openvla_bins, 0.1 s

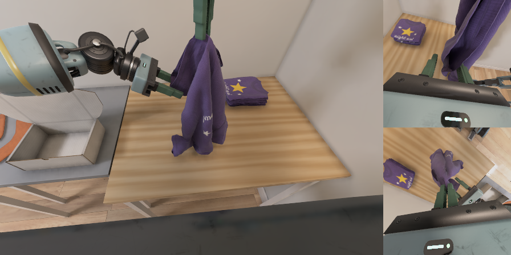R 22 -192 298, 1 62 78, -63 61 -48, 5. L -39 -117 441, 86 26 43, 6 79 -61, 45. Base. Head -5 52. Camera 551, 0 -62 -79

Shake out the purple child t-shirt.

128 128 128 128 128 128 16 128 128 128 128 128 128 13 128 128 128 128 128
